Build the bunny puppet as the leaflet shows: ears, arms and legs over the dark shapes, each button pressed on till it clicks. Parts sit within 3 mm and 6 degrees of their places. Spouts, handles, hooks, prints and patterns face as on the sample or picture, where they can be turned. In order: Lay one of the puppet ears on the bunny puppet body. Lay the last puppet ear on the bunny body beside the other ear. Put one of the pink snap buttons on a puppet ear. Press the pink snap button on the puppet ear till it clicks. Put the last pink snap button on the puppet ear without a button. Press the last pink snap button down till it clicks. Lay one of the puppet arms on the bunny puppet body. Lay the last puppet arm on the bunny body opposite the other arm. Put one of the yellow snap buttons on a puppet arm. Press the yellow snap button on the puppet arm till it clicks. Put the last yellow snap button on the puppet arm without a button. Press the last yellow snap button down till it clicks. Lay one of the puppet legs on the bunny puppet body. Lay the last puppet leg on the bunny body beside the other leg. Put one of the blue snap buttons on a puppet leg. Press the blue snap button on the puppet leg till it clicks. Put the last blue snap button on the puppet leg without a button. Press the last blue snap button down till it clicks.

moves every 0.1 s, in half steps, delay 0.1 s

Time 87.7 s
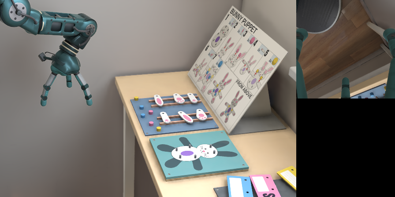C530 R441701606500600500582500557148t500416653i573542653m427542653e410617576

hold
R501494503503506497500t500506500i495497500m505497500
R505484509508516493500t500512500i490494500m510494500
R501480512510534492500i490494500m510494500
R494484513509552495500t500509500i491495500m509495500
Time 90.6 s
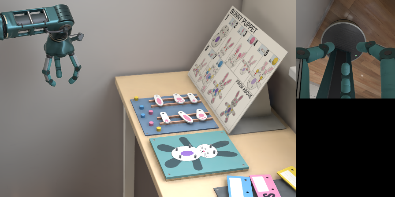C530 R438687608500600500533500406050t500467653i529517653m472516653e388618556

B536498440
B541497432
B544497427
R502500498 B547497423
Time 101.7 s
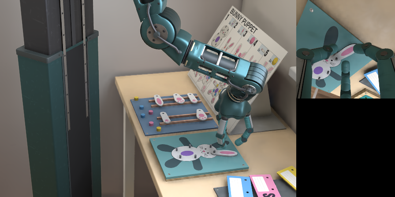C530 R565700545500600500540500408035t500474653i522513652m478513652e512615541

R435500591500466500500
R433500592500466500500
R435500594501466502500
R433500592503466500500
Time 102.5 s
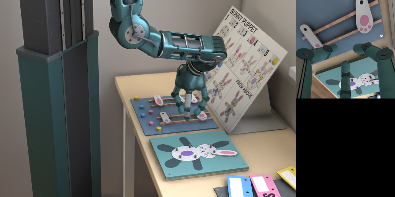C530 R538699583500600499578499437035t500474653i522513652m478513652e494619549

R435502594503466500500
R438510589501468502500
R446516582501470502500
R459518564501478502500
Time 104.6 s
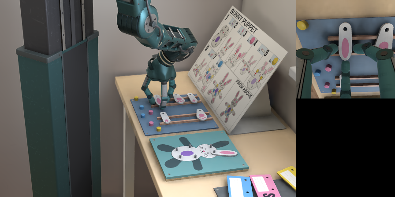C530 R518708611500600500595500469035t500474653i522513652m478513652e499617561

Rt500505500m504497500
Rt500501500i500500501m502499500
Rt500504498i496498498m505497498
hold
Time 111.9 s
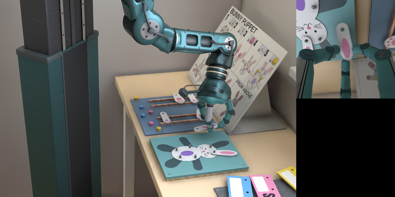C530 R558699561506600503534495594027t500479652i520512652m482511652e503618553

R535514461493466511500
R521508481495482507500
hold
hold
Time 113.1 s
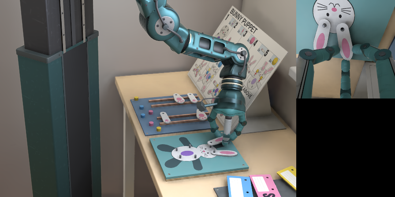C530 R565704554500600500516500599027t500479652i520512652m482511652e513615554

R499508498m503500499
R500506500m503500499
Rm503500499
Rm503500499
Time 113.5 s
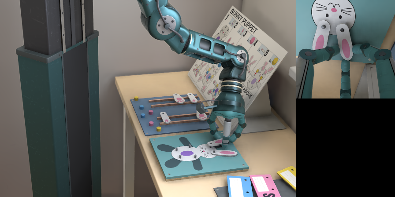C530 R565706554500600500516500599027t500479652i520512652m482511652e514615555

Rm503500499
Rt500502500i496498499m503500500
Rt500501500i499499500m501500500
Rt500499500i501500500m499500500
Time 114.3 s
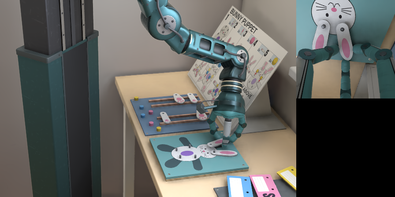C530 R565706554500600500516500599030t500477652i522512652m480511652e514615555

Rm498501500
hold
R500492500
R500484500
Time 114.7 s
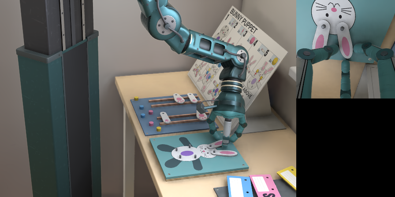C530 R565706554500600500516500599034t500476652i523513652m479512652e514615555

R500478500t500499500i499500500
R499478498m499501500
R500486500t500499500
Rt500499500
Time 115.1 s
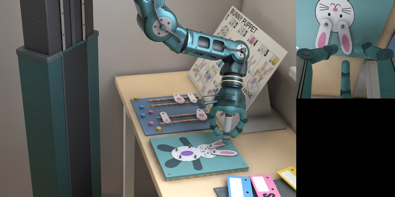C530 R565702554500600500516500599035t500475652i523513652m478513652e511615554

hold
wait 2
R486492511500496500500t500503500i498499500m502499500
R469486525500492500500t500505500i493496500m504498500
R443488544500486500500t500505500i496498500
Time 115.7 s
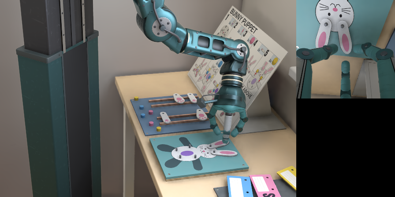C530 R565701555500600500515500599035t500474652i522513652m477513652e510616554

R425494560500482500500t500505500i496498500m504498500
R411498572500478500500t500505500i496498500m504498500
R405500577503476500500m504498500
R402500579503474500500t500501500i499499500m501499500
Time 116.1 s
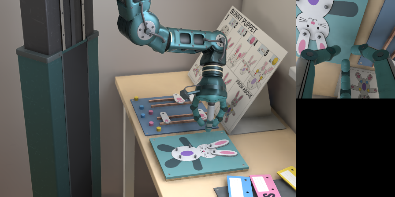C530 R550699566500600499503501600023t500481652i517510652m482510652e498618552

R400500580501474502500t500504499i495497498m506497498
R399500582501474502500t500501500i499500500m502499500
R400502580501474502500t500503499i497498499m503498499
R407510575501476502500t500499501i501501501m499500501
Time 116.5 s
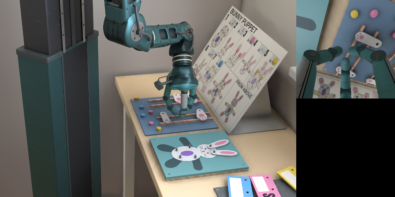C530 R533699580501600499487501599016t500484652i514508652m485508652e490619550

R414518569501478502500
R434520556503482503500
R456516538503488503500t500499500
R478508520
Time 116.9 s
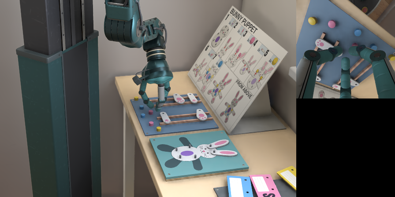C530 R513702596501600499469501595016t500484653i514508652m486508652e490619554

hold
hold
R500500500
R500502500
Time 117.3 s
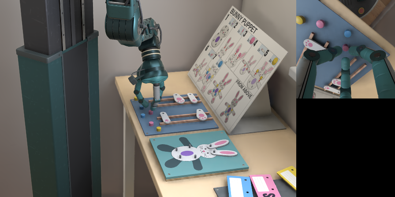C530 R510703598500600500467500594016t500483653i514508652m486508652e490619556

R500510500
R500518500
R499522498
R499520498
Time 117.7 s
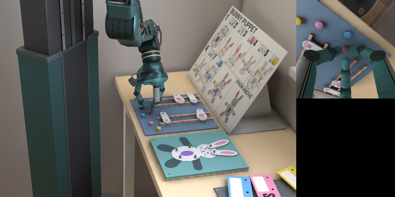C530 R510705598500600500467500594017t500483653i514508652m486508652e490618557

R500514500
R500508500
hold
R500502500
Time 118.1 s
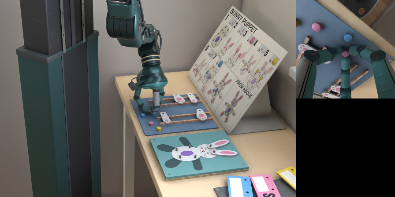C530 R510708598500600500467500594017t500483653i514508652m486508652e490618558

hold
hold
Rt500503500i498499500m502499500
Rt500505500i496498500m504498500
Rt500505500
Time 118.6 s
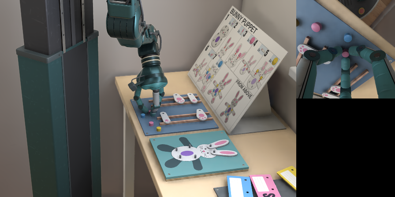C530 R510708598500600500467500594015t500484653i513508652m486508653e490618559

Rt500505500i496498500m504497500
Rt500503498i497498498m503498498
Rt500504497i494497496m506497496
R500498500t500504497
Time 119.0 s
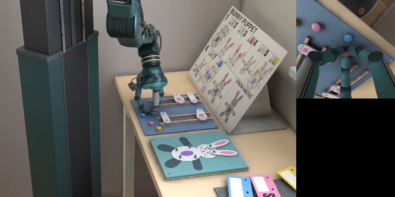C530 R510708598500600500467500594010t500487653i512507653m488507653e490618559

R500484500
R502470499
R511462486
R525464467
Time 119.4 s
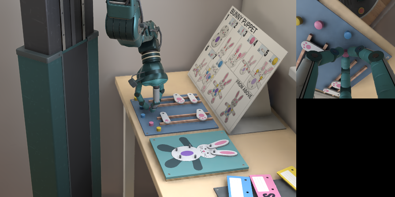C530 R510704598500600501467499594010t500487652i511507652m488507652e490618557

R544474444
R561486423
R574494407
R580498399
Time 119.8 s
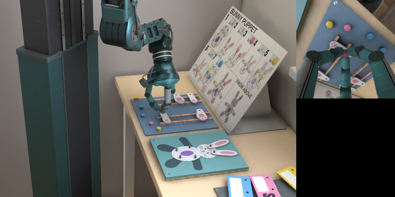C530 R520699585499600501467499594010t500487652i511507652m488507652e488619547

R582500395
R584500394
R585500395
R584502397
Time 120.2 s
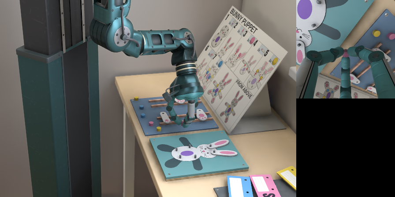C530 R537699564499600501467498594010t500487652i511507652m488507652e483619542

R580504402
R574506410
R557504431
R539502453
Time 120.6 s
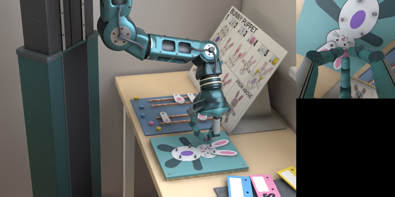C530 R552700545499600501467499594010t500487652i511507652m488507652e486619546

R520500476
R507500492
hold
hold
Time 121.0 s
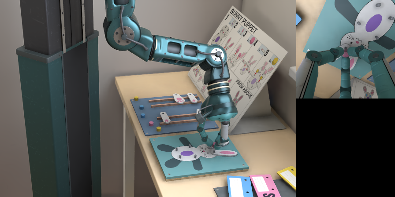C530 R556700541500600501467499594010t500487652i511507652m488507652e489619546

hold
R501508502
R501516502
R501518502
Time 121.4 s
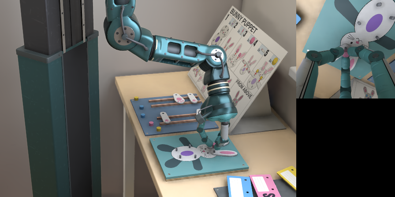C530 R556701541500600500467500594010t500487652i511507652m488507652e489619547

R500518500498498501500
R500514500
R500510500500500500500
hold
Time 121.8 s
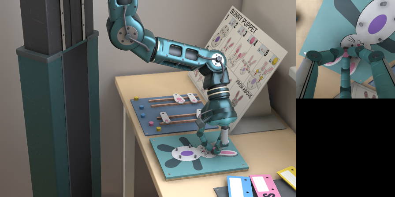C530 R556704541500600500466500594010t500487652i511507652m488507652e491619547

hold
hold
Rt500502499i498498499m502499499
Rt500501500i499500500m501500500
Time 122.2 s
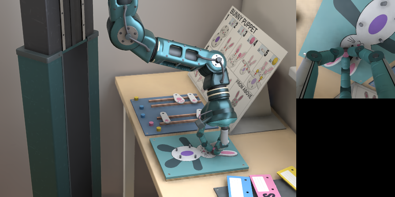C530 R556705541500600500467500594010t500487652i511507652m488507652e491619547

Rt500499500i501500500m499500500
Rt500498500i501501500m499501500
Rt500497500i502501500m498501500
Rt500497500i502501500m498501500
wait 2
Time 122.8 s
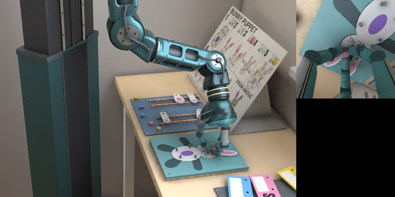C530 R556705541500600500467500594014t500484652i513508652m487508652e491619547

R500496500t500499500i501501500m499501500
R500488500
R500482500
R498484501
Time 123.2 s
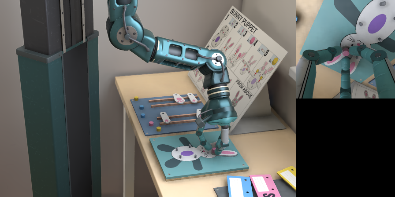C530 R556703541500600500467500594018t500482653i515509652m485509652e491619547

R500490500
R500496500
R500498500
hold
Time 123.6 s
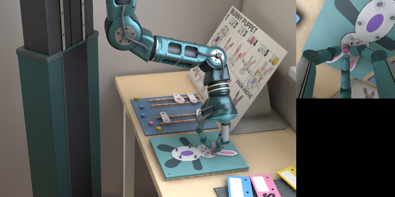C530 R556701541500600500467500594019t500482653i515509652m485509652e490619547

hold
Rt500505500i496498500m504498500
hold
Rt500505500i496498500m504498500
Rt500505500i496497500m504497500
Rt500505500i496498500m504498500
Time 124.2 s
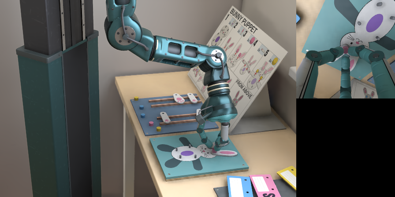C530 R556701541500600500467500594011t500487653i512507652m488507652e490619547

Rt500505500i496497500m504497500
Rt500505500i495497500m505497500
Rt500504500i495497500m505497500
R500502500t500504498i495497497m505497497
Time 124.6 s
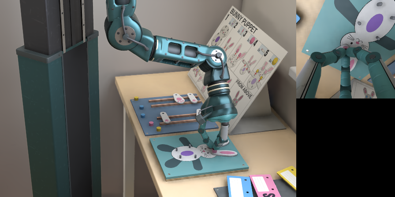C530 R556701541500600500467500594001t500492653i508505653m492505653e490619547

R500506500t500506497i494496496m506496496
R500512500i493496496
R500516500t500506498
R500516500t500511495i487493493m513493493
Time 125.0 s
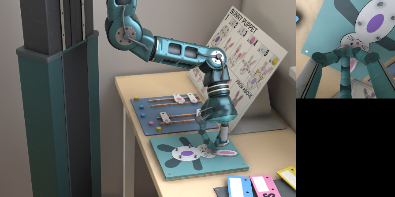C530 R556702541500600500467500594000t500493653i507504653m493504653e490619547

R500522500t500523486i473484479m527484479
R500522500t500533475i462478462m538478462
Rt500534473i460477459m539477459
R499516498
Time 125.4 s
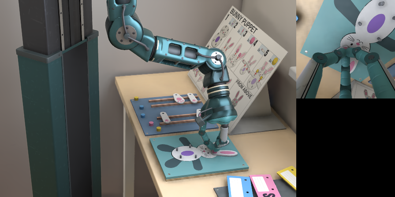C530 R556703541500600500467500594000t500494653i507504653m493504653e491619547

R499506498
R497500500
hold
R497500500
